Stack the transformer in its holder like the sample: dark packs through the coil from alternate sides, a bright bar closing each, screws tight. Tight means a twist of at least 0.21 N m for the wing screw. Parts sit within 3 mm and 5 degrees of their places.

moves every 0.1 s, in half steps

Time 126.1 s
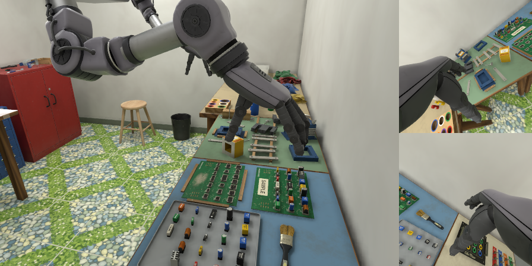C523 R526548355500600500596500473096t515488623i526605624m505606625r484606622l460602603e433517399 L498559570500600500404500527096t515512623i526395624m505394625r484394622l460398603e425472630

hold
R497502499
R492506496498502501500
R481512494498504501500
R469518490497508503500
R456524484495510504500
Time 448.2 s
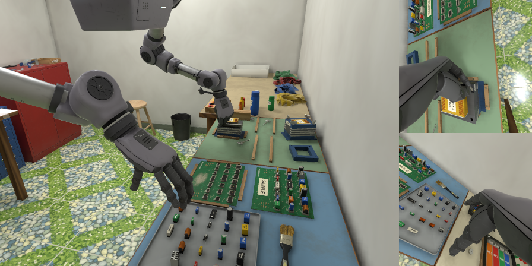C523 R478578361500600500596500472096t515488623i526605624m505606625r484606622l460602603e382496349 L523615548499586552468451581000t515459623i521446624m505455563r488457556l472460550e446532562

Lt500501500i500499500
hold
Lt501501500i500499500
Li500499500
Lt501505500i501495500m500500501
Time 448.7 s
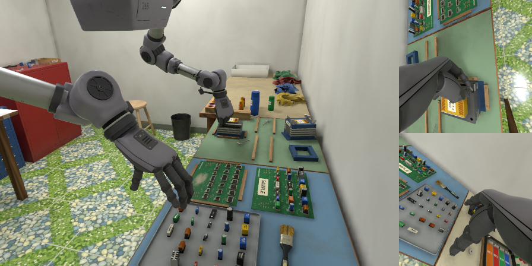C523 R478578361500600500596500472096t515488623i526605624m505606625r484606622l460602603e382496349 L523615548499586552468451581000t514461624i521443625m505455563r488457556l472460550e446532562

Lt501511500i501491500m500501505r500502504l500501504
Li501489500m500502507r500501505
Lt500506501i501489501m500501507r500501505l500501504
Lt500502500i501491501m500500506r500501505l500501504
Li500499501r500501505l500501504
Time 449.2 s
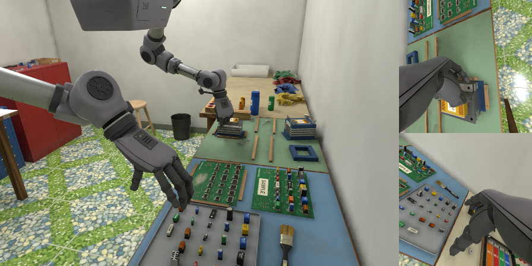C523 R478578361500600500596500472096t515488623i526605624m505606625r484606622l460602603e382496349 L523615548499586552468451581012t515472624i522432625m505457571r488458561l473461555e446532562

L501500497i500504500m500499503r500501504l500501504
L500498494
L498498488i500504500m500500501r500501501l500501501
L495496487
L495490485
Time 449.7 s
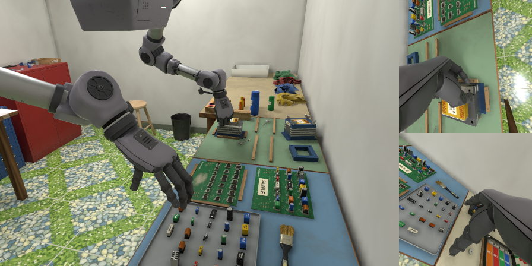C523 R478578361500600500596500472096t515488623i526605624m505606625r484606622l460602603e382496349 L522615545499586551468451581011t515472624i522435626m505456574r489460566l473462559e445533560

L495484485
L497482486
L498484490
L500486494
hold
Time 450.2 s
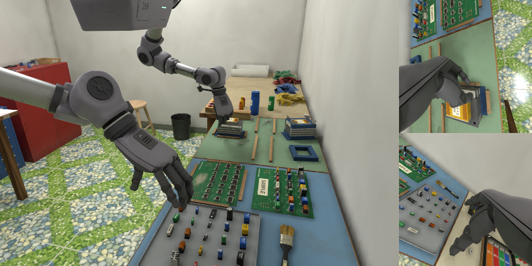C523 R478578361500600500596500472096t515488623i526605624m505606625r484606622l460602603e382496349 L521610542499586552468451581010t515472624i522436626m505457574r489460566l473463559e443533559

hold
hold
L504496499499494498500t500498500i500503500
L508494499497486497500t500497500i500504500
L515494499492476496500
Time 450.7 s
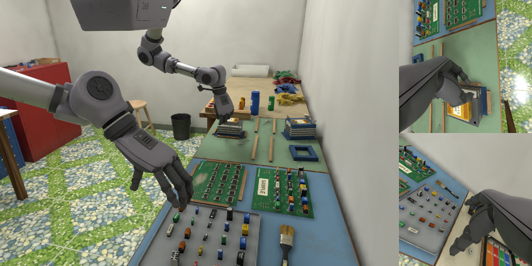C523 R478578361500600500596500472096t515488623i526605624m505606625r484606622l460602603e382496349 L522610542498586551465452580009t515471624i522437626m505457574r489460566l473463559e443533560

L519496499490466495500t500499501i500501500
L523496498489456493500t500497499i500505498m500500499
L526498497486450492500t500501500i500501500m500500499
L529498498484444491500t500499500i500501500m500499500
L530500500486440490500t500494499i499505499m500500499r500500499l500500499
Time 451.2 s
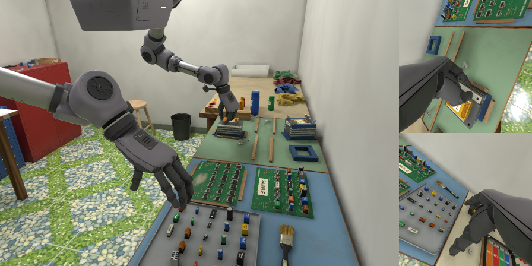C523 R478578361500600500596500472096t515488623i526605624m505606625r484606622l460602603e382496349 L528609541484592536430464562005t515469624i522441625m505456574r489460566l473463559e447532563

L527500499489438487500t501486496i499512495m500500497r500500497l500500497
L524502496490440484500t500500501i500498501m500500501r500500501l500500501
L523502498492442484500r500500501
L523502498494440483500m500500502r500500502l500500502
L524502496495440481500
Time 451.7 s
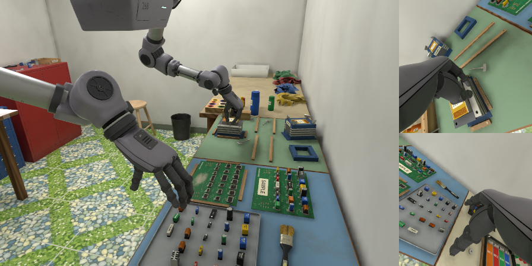C523 R478578361500600500596500472096t515488623i526605624m505606625r484606622l460602603e382496349 L535609540482597516403480516003t515466625i522441626m505456574r489460566l473463560e445536556

L524504496495440481500t500501500i500499500
L524504496499440481500
L524504496504438482500
L525506493505440483500
L523508494505444483500
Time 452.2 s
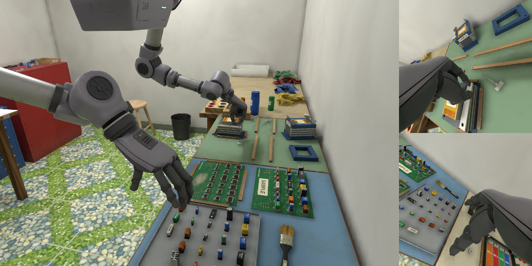C523 R478578361500600500596500472096t515488623i526605624m505606625r484606622l460602603e382496350 L542610538492599508406495465004t515467625i522440626m505456574r489460566l473463560e444545539

L522508496505450485500
L519510495506460487500
L514514497504472492500
L508518499502482495500
L503522503501490497500
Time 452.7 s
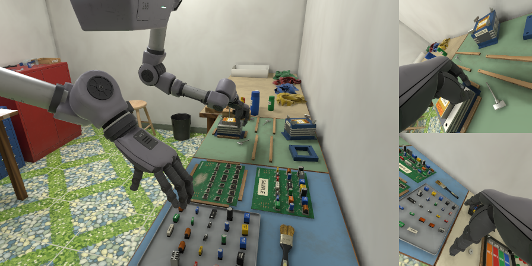C523 R478578361500600500596500472096t515488623i526605624m505606625r484606622l460602603e382496349 L547614537500599510427507432004t515467625i522440626m505456574r489460566l473463560e450550527

L499524504
hold
L498504501
hold
hold
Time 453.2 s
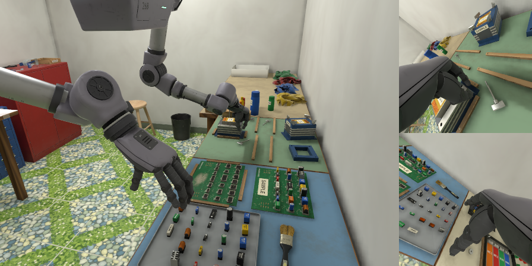C523 R478578361500600500596500472096t515488623i526605624m505606625r484606622l460602603e382496349 L547617538500599510428507431004t515467625i522440626m505456574r489460566l473463560e451550527

L498502505500504500500
L497504510500508500500
L495502510
L497500510500504500500
L498500507
